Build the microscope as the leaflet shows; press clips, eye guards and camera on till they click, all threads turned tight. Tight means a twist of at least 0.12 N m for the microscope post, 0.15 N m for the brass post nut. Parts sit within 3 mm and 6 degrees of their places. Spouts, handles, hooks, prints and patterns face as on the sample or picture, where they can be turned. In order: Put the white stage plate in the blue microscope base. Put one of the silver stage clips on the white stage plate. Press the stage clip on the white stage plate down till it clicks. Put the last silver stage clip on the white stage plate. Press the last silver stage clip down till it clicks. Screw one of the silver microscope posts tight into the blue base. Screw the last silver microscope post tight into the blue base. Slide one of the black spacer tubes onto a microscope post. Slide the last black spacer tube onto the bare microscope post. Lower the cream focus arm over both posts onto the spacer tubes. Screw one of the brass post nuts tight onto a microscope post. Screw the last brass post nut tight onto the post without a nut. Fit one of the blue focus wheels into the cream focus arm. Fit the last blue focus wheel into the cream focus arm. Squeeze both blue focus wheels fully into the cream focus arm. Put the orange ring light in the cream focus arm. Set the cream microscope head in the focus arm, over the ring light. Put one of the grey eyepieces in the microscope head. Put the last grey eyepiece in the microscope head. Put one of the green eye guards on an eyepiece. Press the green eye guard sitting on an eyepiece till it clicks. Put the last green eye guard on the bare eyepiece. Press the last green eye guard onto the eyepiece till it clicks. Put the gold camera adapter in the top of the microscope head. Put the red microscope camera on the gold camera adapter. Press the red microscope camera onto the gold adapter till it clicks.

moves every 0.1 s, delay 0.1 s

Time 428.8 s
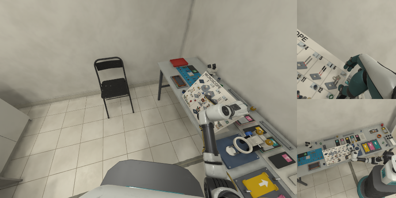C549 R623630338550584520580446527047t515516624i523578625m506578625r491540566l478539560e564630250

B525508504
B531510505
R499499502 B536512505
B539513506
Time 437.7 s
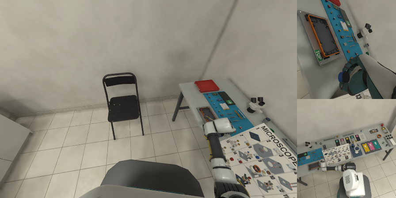C549 R625675326511597480581503559027t516524625i524566625m506566625r490541560l478540554e574628244

R496449497501511517500
R496450495501512518500
R496450495501512518500
R496451495501512518500
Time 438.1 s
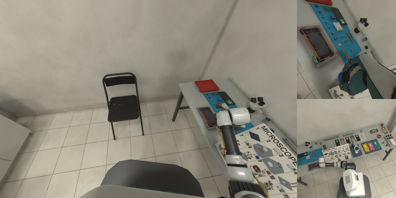C549 R622657324486597482586521547027t516524625i524566625m506566625r490541560l478540554e587621245

R496451495501512518500
R496450495501513519500
R496451495502513519500
R496451495502513519500
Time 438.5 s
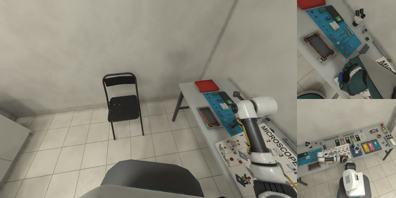C549 R620639323461591488585541534027t516524625i524566625m506566625r490541560l478540554e603609243

R495451494501513518500
R495453494501512518500
R495455495501511517500
R496462496501510515500
